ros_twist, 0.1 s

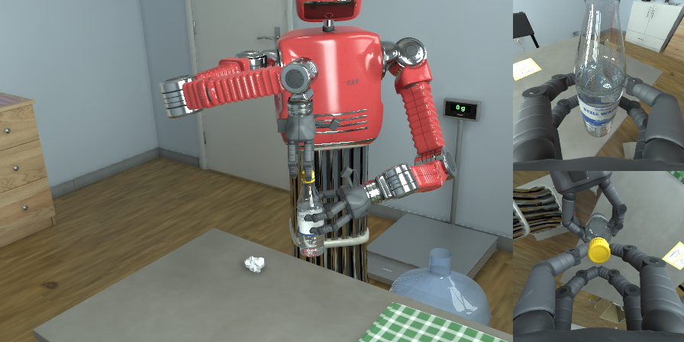R 500 -166 1019, -1 0 -100, 97 -25 -1, 23, tips 18 -19 146, 18 21 146, -18 3 145, -18 -6 145. L 505 -148 900, -1 -94 -33, -100 1 0, 47, tips 18 32 145, 18 -31 146, -18 -32 146, -18 34 145. Camera 1725 -357 1521, -93 6 -37, 9 99 -6

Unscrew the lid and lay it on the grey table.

right_twist: {linear: {x: 0.031, y: 0.002, z: -0.001}, angular: {x: -0.02, y: 0.09, z: 1.86}}
right_gripper: {position: 0.008}
right_thumb: {thumb_x: 0.000, thumb_y: 0.000, thumb_z: 0.000}
right_index: {index_x: 0.000, index_y: 0.000, index_z: 0.000}
right_middle: {middle_x: 0.000, middle_y: 0.000, middle_z: 0.000}
right_ring: {ring_x: 0.000, ring_y: 0.000, ring_z: 0.000}
left_twist: {linear: {x: 0.006, y: -0.008, z: 0.008}, angular: {x: -0.01, y: 0.01, z: -0.16}}
left_gripper: {position: 0.032}
left_thumb: {thumb_x: 0.000, thumb_y: 0.000, thumb_z: 0.000}
left_index: {index_x: 0.000, index_y: 0.000, index_z: 0.000}
left_middle: {middle_x: 0.000, middle_y: 0.000, middle_z: 0.000}
left_ring: {ring_x: 0.000, ring_y: 0.000, ring_z: 0.000}
